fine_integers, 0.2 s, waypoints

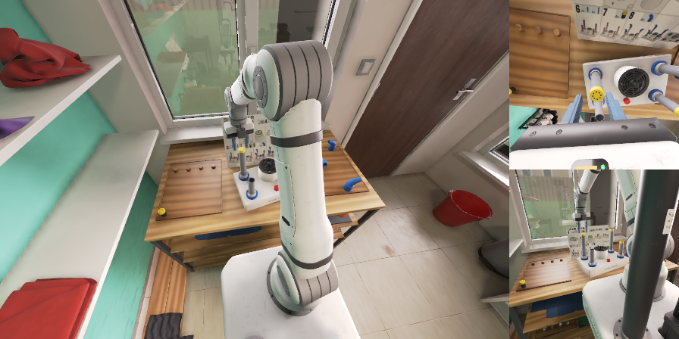R 578 81 289, 0 0 -100, 14 -99 0, 43. Base. Head -12 49. Camera 0 134 790, 65 -13 -75, -20 -98 0
57837,8072,28882,31333,2209,67,4346,0,0,0,-2012,8518

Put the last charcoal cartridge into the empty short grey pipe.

56964,11499,29864,31302,2969,158,5146,19,-1,0,-2003,8515
